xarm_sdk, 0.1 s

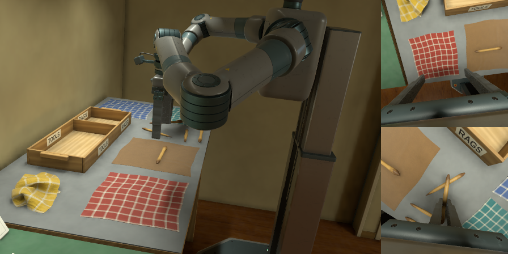R 492 -240 61, 0 -1 -100, 49 -87 1, 13. L 419 307 229, 0 0 -100, 0 -100 0, 128. Base. Camera 233 1319 604, 9 -94 -34, -99 -13 10
right.set_servo_cartesian([492.1, -240.0, 61.2, 179.7, 0.1, 29.6])
right.set_gripper_position(89)
left.set_servo_cartesian([419.2, 307.1, 228.6, 180.0, 0.1, 0.0])
left.set_gripper_position(850)
base.move(0.0, 0.0, 0.0)

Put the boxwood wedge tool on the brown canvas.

right.set_servo_cartesian([478.4, -183.3, 60.9, 180.4, -0.2, 43.1])
right.set_gripper_position(0)
left.set_servo_cartesian([419.4, 307.2, 228.6, 179.9, 0.1, 0.0])
base.move(0.0, 0.1, 0.0)
